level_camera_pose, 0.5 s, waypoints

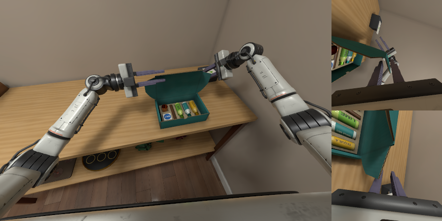R 219 373 581, -42 74 53, -17 -63 76, 27. L -18 275 430, 94 6 33, -10 -90 43, 26. Base. Head -4 50. Camera 508, 0 77 64, 100 0 0
R555593395458574553483437576027 L495569357594506533490410543026 B500500500 E500500

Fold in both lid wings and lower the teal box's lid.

L495567359594508532487421560026
